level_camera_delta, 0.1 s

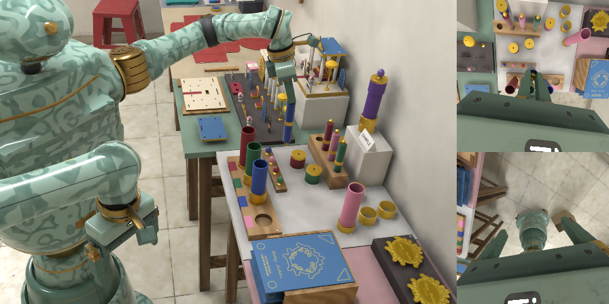R -157 656 528, 0 100 0, -62 0 -78, 110. L 190 627 1053, 29 96 0, 1 0 -100, 11. Base. Camera 941, 2 61 79, 100 -4 0

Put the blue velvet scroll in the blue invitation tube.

R500500500 L465484458500509501489 B500500500
